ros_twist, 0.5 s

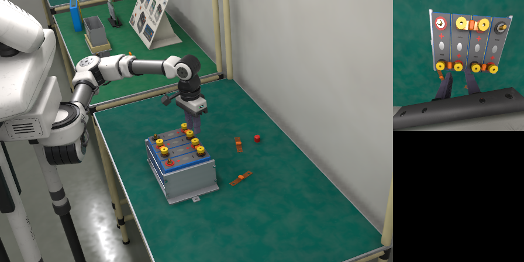R 607 212 202, -1 0 -100, -58 82 0, 30. Base. Camera 643 -1204 1160, -2 82 -57, 100 -4 -8

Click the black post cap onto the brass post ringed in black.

twist: {linear: {x: 0.000, y: -0.001, z: 0.002}, angular: {x: 0.00, y: 0.00, z: 0.00}}
gripper: {position: 0.030}
cmd_vel: {linear: {x: -0.023, y: 0.002}, angular: {z: 0.000}}
